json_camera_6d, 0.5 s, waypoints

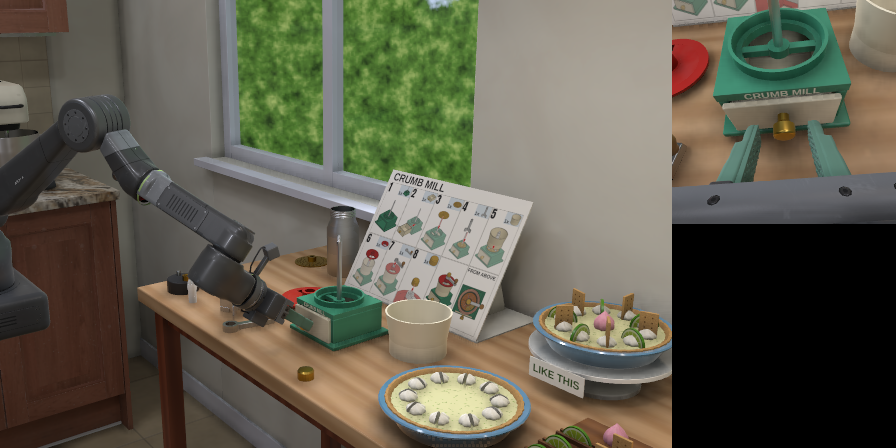R -74 187 1542, 64 45 62, 60 21 -77, 43. Base. Camera 1500, 0 -96 -26
{"arm": {"position": [-0.074, 0.187, 1.542], "rotation": [0.479, -0.867, 0.139, 0.603, 0.210, -0.769], "gripper": 0.043}, "base": [0.000, 0.000, 0.000]}

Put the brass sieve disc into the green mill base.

{"arm": {"position": [-0.093, 0.141, 1.567], "rotation": [0.463, -0.872, 0.155, 0.634, 0.204, -0.745], "gripper": 0.043}, "base": [0.000, 0.000, 0.000]}
